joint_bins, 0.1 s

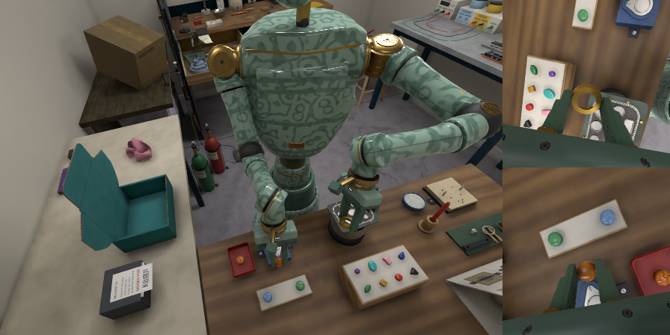R joints 33 -13 -14 84 138 112 -32, 555 -61 74, 37 10 -92, 21 -98 -2, 25. L joints 82 38 -85 113 -146 99 153, 473 126 175, 30 -8 -95, -91 -32 -26, 40. Torso joints 405. Base. Camera 815 -60 769, -66 -12 -74, -9 99 -8

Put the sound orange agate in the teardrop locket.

118 134 122 144 127 137 127 34 128 128 128 128 128 128 128 64 129 128 128 128
